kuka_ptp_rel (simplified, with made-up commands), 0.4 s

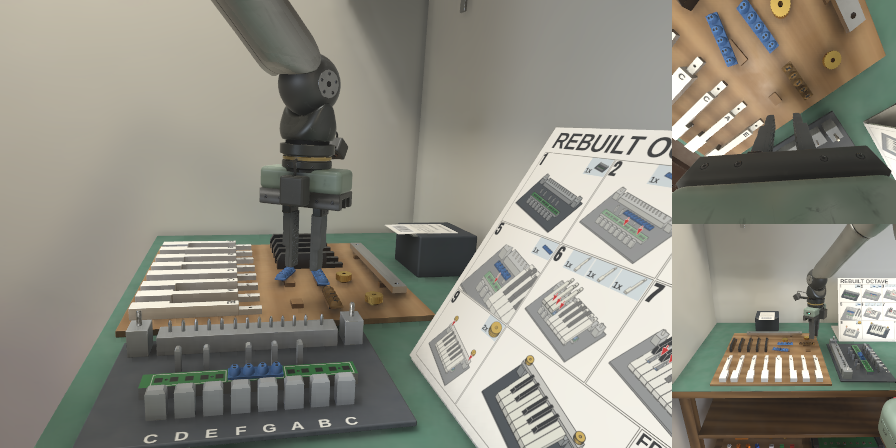R joints 68 29 6 105 -4 47 -26, 267 -445 83, 0 1 -100, -55 -84 0, 25. Torso joints 520. Base. Camera -345 -347 262, 95 -22 -21, -21 -98 4

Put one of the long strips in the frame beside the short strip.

PTP_REL {A1 -2.25, A2 11.82, A3 8.08, A4 -19.03, A5 -7.34, A6 8.38, A7 -18.39}
